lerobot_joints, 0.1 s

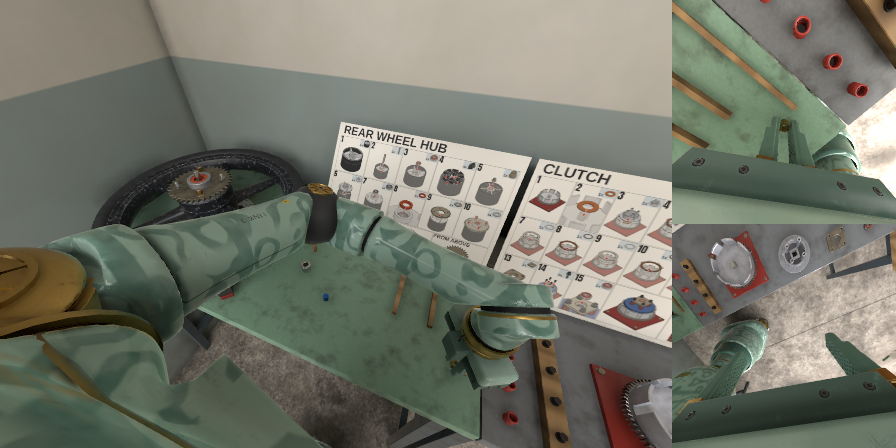R joints 30 137 -22 114 160 -93 29, 313 -478 341, 1 1 -100, 1 -100 -1, 110. L joints 79 5 -92 96 -145 107 7, 392 -48 33, 0 0 -100, -77 -64 0, 13. Torso joints 293. Base. Head 35 45. Camera 151 46 531, 58 41 -71, 57 -82 0
{"right_j1.pos": 29.8, "right_j2.pos": 136.9, "right_j3.pos": -22.2, "right_j4.pos": 113.8, "right_j5.pos": 160.5, "right_j6.pos": -93.3, "right_j7.pos": 28.8, "right_grip.pos": 100, "left_j1.pos": 78.7, "left_j2.pos": 5.2, "left_j3.pos": -92.2, "left_j4.pos": 95.6, "left_j5.pos": -144.6, "left_j6.pos": 106.8, "left_j7.pos": 6.7, "left_grip.pos": 12, "t1.pos": 292.7, "forward.pos": 0.0, "left.pos": 0.0, "turn_left.pos": 0.0, "pan.pos": 34.9, "tilt.pos": 45.0}

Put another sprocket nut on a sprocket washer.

{"right_j1.pos": 29.8, "right_j2.pos": 136.9, "right_j3.pos": -22.2, "right_j4.pos": 113.9, "right_j5.pos": 160.5, "right_j6.pos": -93.3, "right_j7.pos": 28.9, "right_grip.pos": 100, "left_j1.pos": 79.0, "left_j2.pos": 12.1, "left_j3.pos": -89.6, "left_j4.pos": 103.7, "left_j5.pos": -145.9, "left_j6.pos": 110.8, "left_j7.pos": 17.5, "left_grip.pos": 7, "t1.pos": 292.7, "forward.pos": 0.0, "left.pos": 0.0, "turn_left.pos": 0.0, "pan.pos": 34.8, "tilt.pos": 45.0}
